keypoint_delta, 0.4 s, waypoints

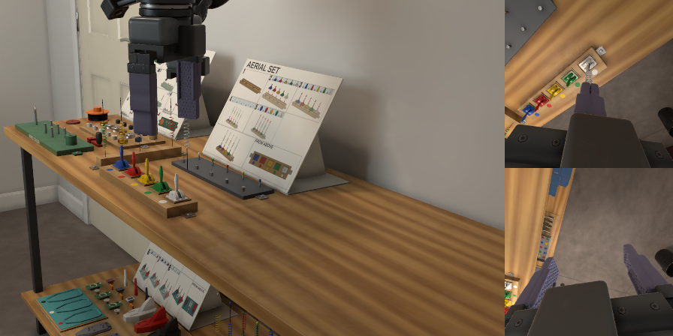R -102 168 784, 0 100 0, -40 0 -92, 94. L -132 269 1302, 0 100 0, -25 0 -97, 0. Base. Camera 1268, 1 29 96, 100 -2 0

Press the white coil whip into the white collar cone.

R500500500 L484502504501500504499500496 B500500500
